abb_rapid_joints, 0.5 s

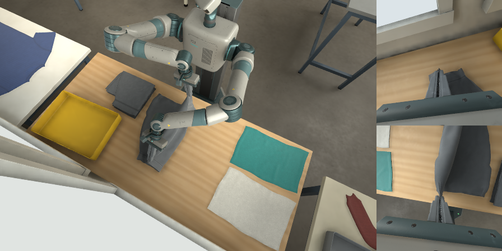R joints 115 12 -87 118 113 -78 106, 404 70 1031, 0 14 -99, -1 -99 -14, 4. L joints 105 15 -111 79 75 -63 66, 820 54 933, 55 1 -84, -7 -100 -6, 4. Torso joints 605. Base. Camera 936 340 1986, -34 -17 -92, -48 87 1
T_ROB_R: MoveAbsJ [114.7,12.5,-87.5,117.6,112.8,-78.0,105.7], vmax, fine, tool0;
T_ROB_R: g_MoveTo 3.8;
T_ROB_L: MoveAbsJ [105.1,14.9,-110.7,79.3,75.4,-63.1,66.0], vmax, fine, tool0;
T_ROB_L: g_MoveTo 4.0;
Set_torso [605.4];
Set_base [0.0,0.0,0.0];

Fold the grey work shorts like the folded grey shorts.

T_ROB_R: MoveAbsJ [108.5,27.4,-87.0,129.9,105.8,-71.1,103.7], vmax, fine, tool0;
T_ROB_R: g_MoveTo 3.9;
T_ROB_L: MoveAbsJ [104.2,7.7,-112.1,73.3,75.2,-68.7,69.9], vmax, fine, tool0;
T_ROB_L: g_MoveTo 2.2;
Set_base [0.0,0.1,0.0];
